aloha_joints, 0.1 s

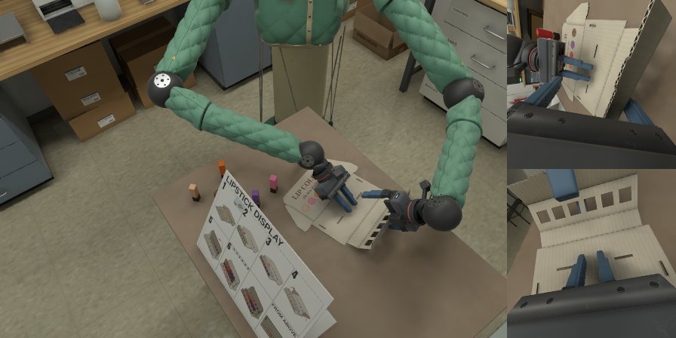R joints 76 19 -98 94 -132 33 35, 812 225 868, 40 65 -64, 85 -52 0, 22. L joints 55 39 -47 71 107 -103 -2, 852 291 921, -38 -63 -67, 36 57 -74, 106. Torso joints 698. Base. Camera 1461 97 1931, -58 -15 -80, -14 99 -8
[0.966, 0.678, -0.822, 1.245, 1.862, -1.804, -0.039, 0.96, 1.323, 0.328, -1.706, 1.634, -2.302, 0.576, 0.617, 0.20, 0.698, 0.000, 0.000, 0.000]

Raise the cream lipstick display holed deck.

[0.961, 0.676, -0.815, 1.269, 1.895, -1.805, -0.004, 0.96, 1.320, 0.347, -1.721, 1.654, -2.291, 0.591, 0.610, 0.20, 0.697, 0.000, 0.000, 0.000]
